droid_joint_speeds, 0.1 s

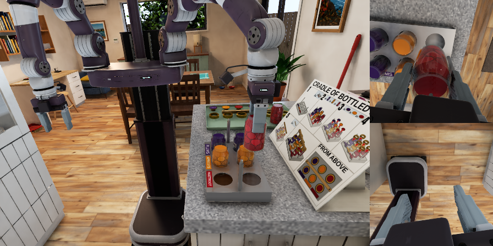R joints 9 26 26 117 0 11 -20, 359 -236 174, -1 0 -100, 19 -98 0, 67. L joints 32 46 18 63 0 53 53, 493 458 234, -1 0 -100, 100 -9 -1, 57. Torso joints 942. Base. Camera 1000 312 480, -90 -9 -43, -7 100 -6

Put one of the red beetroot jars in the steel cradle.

[0.00, 0.00, 0.00, 0.00, 0.01, 0.00, -0.01, 0.29, -0.05, 0.31, 0.08, -0.13, -0.10, -0.25, 0.33, 0.50, 0.000, 0.000, 0.000, 0.00]
